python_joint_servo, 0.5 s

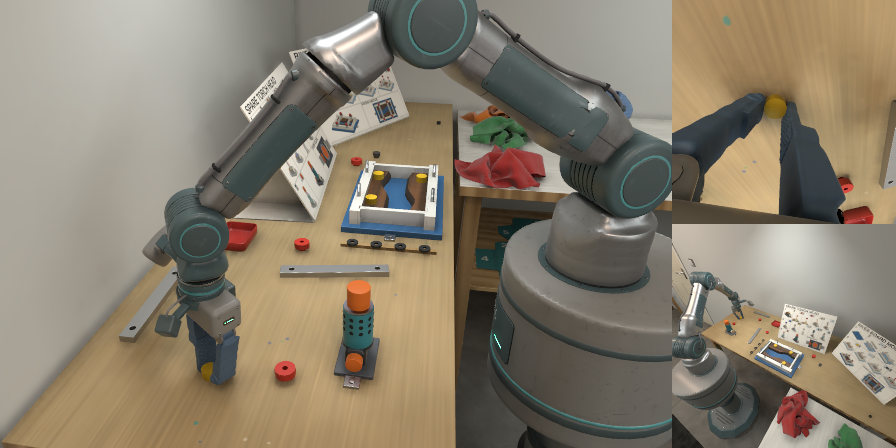R joints -22 50 86 -7 42 154, 631 223 13, 7 -6 -100, 80 -60 9, 24. Torso joints 165. Base. Camera 355 831 598, 12 -87 -48, -99 -13 0
arm.servo_j([-0.387, 0.871, 1.493, -0.120, 0.736, 2.691])
arm.gripper.move(0.024)
torso.move(0.165)
base.move(0.000, 0.000, 0.000)

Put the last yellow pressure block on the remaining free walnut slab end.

arm.servo_j([-0.363, 0.808, 1.573, -0.117, 0.713, 2.587])
arm.gripper.move(0.000)
